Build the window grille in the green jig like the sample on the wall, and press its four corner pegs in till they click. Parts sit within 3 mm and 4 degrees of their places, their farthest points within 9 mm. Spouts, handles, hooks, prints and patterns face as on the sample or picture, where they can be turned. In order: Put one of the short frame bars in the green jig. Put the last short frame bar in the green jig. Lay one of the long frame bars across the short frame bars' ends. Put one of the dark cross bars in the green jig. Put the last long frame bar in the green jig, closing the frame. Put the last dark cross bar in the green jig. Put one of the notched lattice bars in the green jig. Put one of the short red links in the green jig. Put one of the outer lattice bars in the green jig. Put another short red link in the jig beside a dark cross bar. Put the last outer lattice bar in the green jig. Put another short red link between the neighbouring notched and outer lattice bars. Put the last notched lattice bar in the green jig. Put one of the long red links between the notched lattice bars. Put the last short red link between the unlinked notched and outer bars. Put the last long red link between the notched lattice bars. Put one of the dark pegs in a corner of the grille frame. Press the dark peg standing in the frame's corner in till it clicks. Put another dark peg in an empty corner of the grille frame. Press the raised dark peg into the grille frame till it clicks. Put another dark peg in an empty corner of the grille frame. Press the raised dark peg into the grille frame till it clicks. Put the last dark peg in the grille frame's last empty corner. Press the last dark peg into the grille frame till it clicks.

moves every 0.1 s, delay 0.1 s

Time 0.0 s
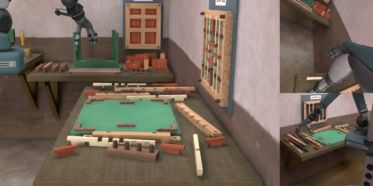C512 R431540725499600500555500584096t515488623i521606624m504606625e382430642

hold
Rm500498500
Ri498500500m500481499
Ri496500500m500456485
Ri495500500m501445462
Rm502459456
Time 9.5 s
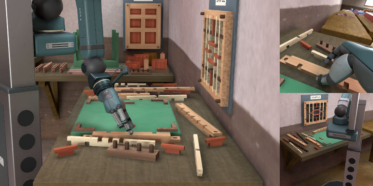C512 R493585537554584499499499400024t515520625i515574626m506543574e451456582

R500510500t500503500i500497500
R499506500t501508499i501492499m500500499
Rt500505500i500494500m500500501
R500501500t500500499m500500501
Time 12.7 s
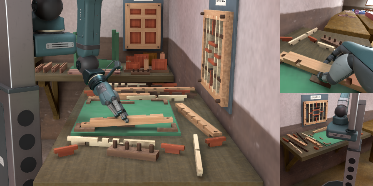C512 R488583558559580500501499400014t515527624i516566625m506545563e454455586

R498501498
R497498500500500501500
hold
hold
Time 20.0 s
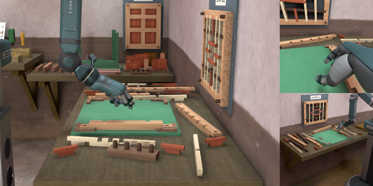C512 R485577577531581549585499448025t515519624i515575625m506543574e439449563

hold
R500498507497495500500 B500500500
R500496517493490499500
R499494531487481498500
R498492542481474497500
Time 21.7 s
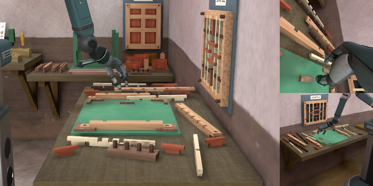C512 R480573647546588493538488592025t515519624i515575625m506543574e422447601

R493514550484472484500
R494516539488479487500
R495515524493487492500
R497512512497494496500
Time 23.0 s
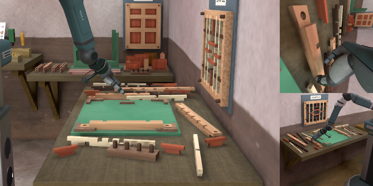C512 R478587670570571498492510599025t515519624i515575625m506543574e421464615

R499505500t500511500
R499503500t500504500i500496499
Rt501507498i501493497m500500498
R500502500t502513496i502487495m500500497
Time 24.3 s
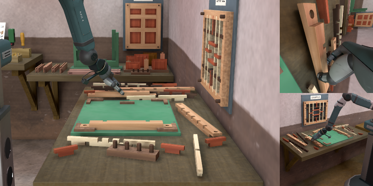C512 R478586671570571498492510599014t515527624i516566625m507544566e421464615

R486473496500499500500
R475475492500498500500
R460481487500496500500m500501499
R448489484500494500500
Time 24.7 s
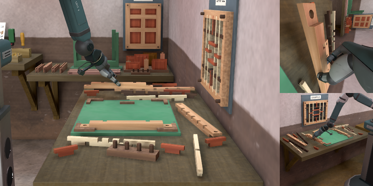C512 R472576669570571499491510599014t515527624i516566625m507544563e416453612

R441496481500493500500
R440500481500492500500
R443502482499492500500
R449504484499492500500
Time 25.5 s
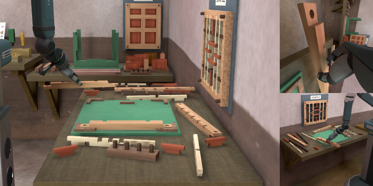C512 R433575656569571512473510596014t515527624i516566625m507545563e402444615

hold
hold
B500500498
B500500493
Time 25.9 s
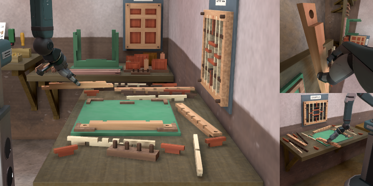C512 R432575656569571512472510596014t515527624i516566625m507545563e402444615

B500500485
B500500476
B500500468
B500500461
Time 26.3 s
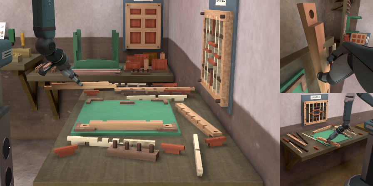C512 R436575654569571510476510596014t515527624i516566625m507545563e405444613

R501500500 B500500454
B500500447
R501500499500500500500 B500500441
B500500435
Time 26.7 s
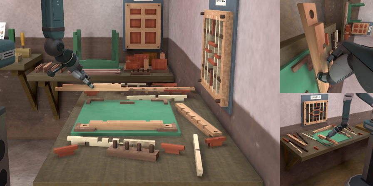C512 R451575644570571500489510599014t515527624i516566625m507545563e414444608

B500500430
B500500425
B500500422
B500500418
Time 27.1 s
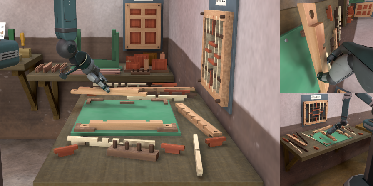C512 R469575626569571486509511599014t515527624i516566625m507545563e426444598

B500500416
B499500414
B499500413
R500499499 B500500412
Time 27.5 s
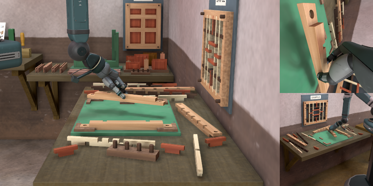C512 R487575599563571470532511594014t515527624i516566625m507545563e438444583

B500500413
B500500414
B500500417
B500500420
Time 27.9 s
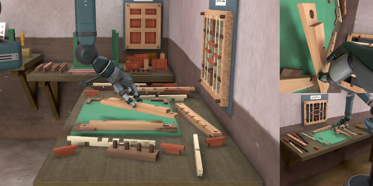C512 R498575568554571455555511583014t515527624i516566625m507545563e447444564

B500500423
B500500427
B500500432
B500500439
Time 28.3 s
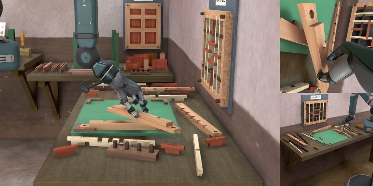C512 R501575538542571444572511569014t515527624i516566625m507545563e450444546

B500500444
R500500501 B500500451
B499500458
B500500466
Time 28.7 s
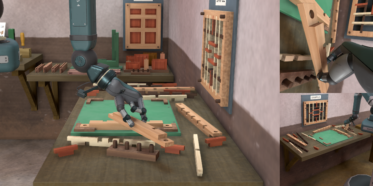C512 R498575517533571438582511556014t515527624i516566625m507545563e450444533

B500500473
B500500480
B500500488
R500499501 B502500494
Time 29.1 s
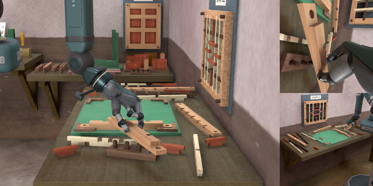C512 R496575506527571436587510549014t515527624i516566625m507545563e449444526

R500499501 B512500489
B527499475
B543498460
R503502499 B553498451
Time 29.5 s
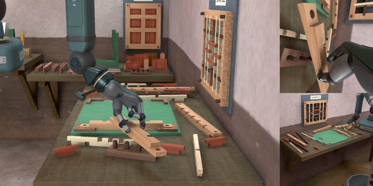C512 R498574502525571435589510545014t515527624i516566625m507545563e453444524

B558497447
B557497446
B552498452
B541498464
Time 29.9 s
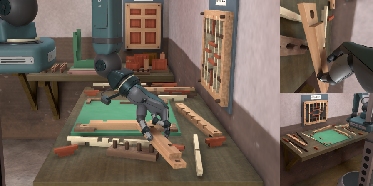C512 R514575488514571431595511531014t515527624i516566625m507545563e472444517

B525499476
hold
R498498501
hold
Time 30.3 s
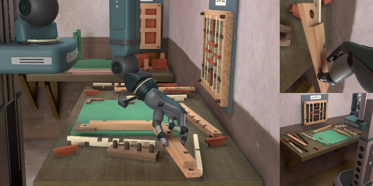C512 R522575480509572431597511524014t515527624i516566625m507545563e481444512

hold
hold
hold
hold
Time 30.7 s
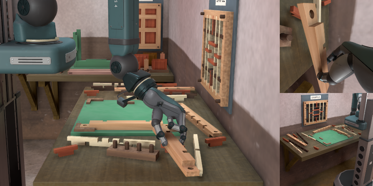C512 R521575481509572431597510524014t515527624i516566625m507545563e481444513

hold
R499495505503501500500
R498488512507503500500
R495479523513506501500
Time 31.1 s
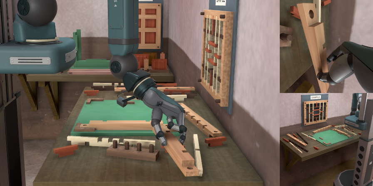C512 R521574481509573432597510523014t515527624i516566625m507545563e480443513

R494472532518509501500
R492466542522512503500
R491464550525514504500
R491465554526516506500
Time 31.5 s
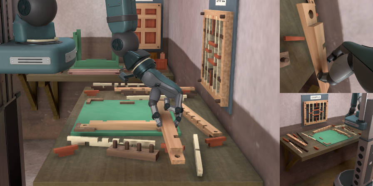C512 R518564494500587450599508514014t515527624i516566625m507545563e471429523

R491468556525518508500
R491473558524519510500
R490478560522519512500
R491485562520520514500
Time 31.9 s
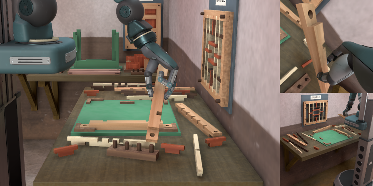C512 R513552518482597485598517494014t515527624i516566625m507545563e455417537

R491491563517520516500
R491497565514520518500
R490502567510519518500
R489508568506519519500
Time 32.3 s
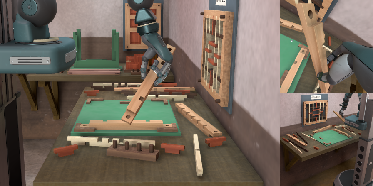C512 R507547544462591516587541474014t515527624i516566625m507545563e451415545

R489511567502518519500
R489513566498517519500
R489514565494516518500
R489515565490516517500
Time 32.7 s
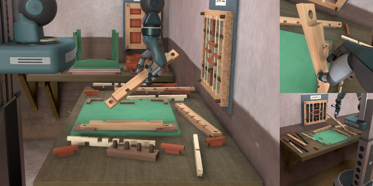C512 R502551572445578532564563456014t515527624i516566625m507545563e460419555

R489515563487515515500
R489515562483515513500
R489515562480515510500
R489516563478515507500
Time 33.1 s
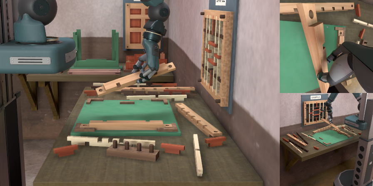C512 R496556599436571531538564433014t515527624i516566625m507545563e469428574

R489516563476514505500
R489516562474513502500
R489516560474512499500
R491517552477511497500
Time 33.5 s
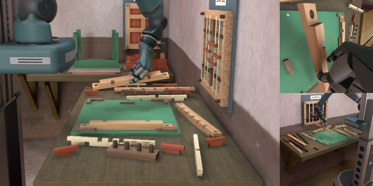C512 R490563625437575518518537409014t515527624i516566625m507545563e472446598

R493516541481508496500
R497513525488505497500
R499510512494503498500
R501505503
